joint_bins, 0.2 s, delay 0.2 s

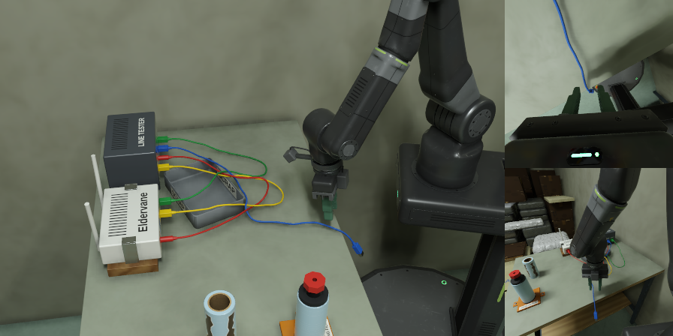R joints -42 36 111 10 39 -137, 339 198 61, -14 2 -99, -16 -99 0, 32. Torso joints 481. Base. Camera 345 1195 939, 14 -78 -61, -98 -18 0

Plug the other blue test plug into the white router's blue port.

128 137 126 129 122 125 74 128 128 128 128
